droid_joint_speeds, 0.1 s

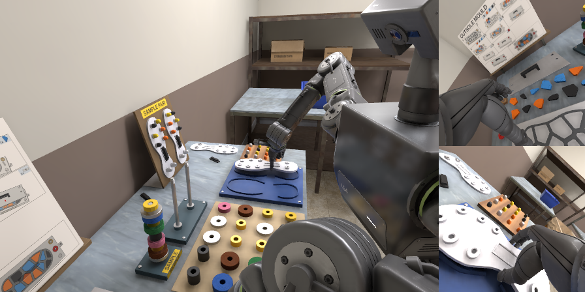R joints 40 119 -84 137 43 -74 148, 193 -529 55, 6 -2 -100, -25 -97 0, 51, tips 11 8 105, 19 72 106, 4 71 105, -8 36 47, -18 35 42. L joints 132 83 -117 133 75 -74 52, 431 299 239, 0 0 -100, -100 0 0, 81, tips 13 10 103, 18 -89 104, 3 -90 105, -11 -90 102, -24 -88 86. Torso joints 679. Base. Camera 405 451 572, 0 -92 -40, -100 1 -3

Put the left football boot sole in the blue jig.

[0.00, -0.02, -0.02, -0.01, -0.02, 0.01, 0.03, 0.56, 0.000, 0.000, 0.000, 0.000, 0.000, 0.000, 0.000, 0.000, 0.000, 0.000, 0.000, 0.000, 0.000, 0.000, 0.000, 0.00, 0.00, 0.00, 0.00, 0.00, 0.00, 0.00, 0.00, 0.000, 0.000, 0.000, 0.000, 0.000, 0.000, 0.000, 0.000, 0.000, 0.000, 0.000, 0.000, 0.000, 0.000, 0.000, 0.000, 0.000, 0.000, 0.00]
